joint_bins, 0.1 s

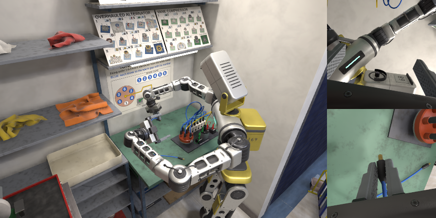R joints 95 52 -111 69 110 -97 -55, 445 -372 182, -38 9 -92, -86 34 39, 14. L joints 83 33 -76 77 -15 92 -130, 388 38 412, -69 -72 -13, 41 -53 74, 110. Torso joints 475. Base. Camera 342 911 1043, 4 -86 -52, -100 -5 -1

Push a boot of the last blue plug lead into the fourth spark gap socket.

132 140 124 130 127 131 105 1 128 128 128 128 128 128 128 255 128 128 128 128
